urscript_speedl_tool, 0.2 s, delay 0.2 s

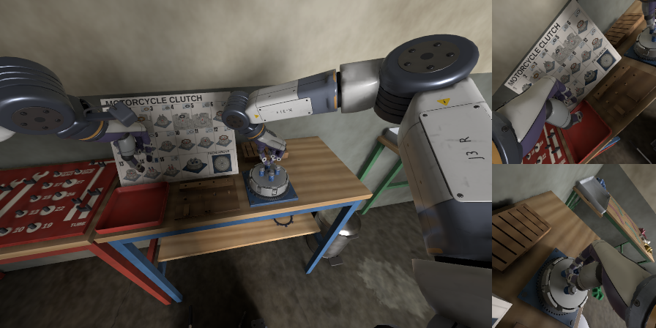R 78 371 447, 1 100 0, 96 -1 28, 2, tips 15 34 124, 16 57 126, 7 45 63, -10 43 56, -22 42 51. L -252 275 325, 0 100 0, -9 0 -100, 11, tips 15 -28 124, 15 -66 126, 7 -43 74, -10 -40 66, -22 -39 59. Base. Camera 1308, 0 65 76, 100 0 0

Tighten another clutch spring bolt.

speedl(in_tool([0.000, 0.000, 0.000, 0.00, 0.00, 0.00]), a=5) # right
rq_move(218) # right
set_thumb([-0.001, -0.019, 0.001]) # right
set_index([-0.001, 0.029, -0.004]) # right
set_middle([0.000, 0.005, 0.020]) # right
set_ring([0.002, -0.008, 0.022]) # right
set_little([-0.003, 0.005, 0.012]) # right
speedl(in_tool([0.000, 0.000, 0.000, 0.00, 0.00, 0.00]), a=5) # left
rq_move(224) # left
set_thumb([0.000, 0.000, 0.000]) # left
set_index([0.000, 0.000, 0.000]) # left
set_middle([0.000, 0.000, 0.000]) # left
set_ring([0.000, 0.000, 0.000]) # left
set_little([0.000, 0.000, 0.000]) # left
set_base([0.000, 0.000, 0.00])
